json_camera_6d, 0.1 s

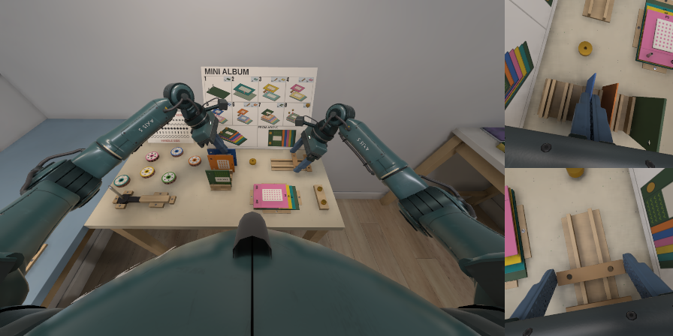R 161 -32 629, -44 57 69, 1 -77 64, 88. L -98 -65 577, 44 58 69, 0 77 -64, 1. Base. Head 0 50. Camera 1294, 0 -64 -77
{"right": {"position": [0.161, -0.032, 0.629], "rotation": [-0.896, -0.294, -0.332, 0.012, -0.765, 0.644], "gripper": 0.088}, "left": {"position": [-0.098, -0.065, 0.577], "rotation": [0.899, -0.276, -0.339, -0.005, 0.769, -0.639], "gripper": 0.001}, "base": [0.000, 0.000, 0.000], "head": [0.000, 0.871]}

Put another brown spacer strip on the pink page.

{"right": {"position": [0.145, -0.034, 0.601], "rotation": [-0.897, -0.292, -0.332, 0.012, -0.766, 0.642], "gripper": 0.082}, "left": {"position": [-0.098, -0.064, 0.576], "rotation": [0.899, -0.280, -0.336, -0.002, 0.766, -0.643], "gripper": 0.000}, "base": [0.000, 0.000, 0.000], "head": [0.002, 0.870]}
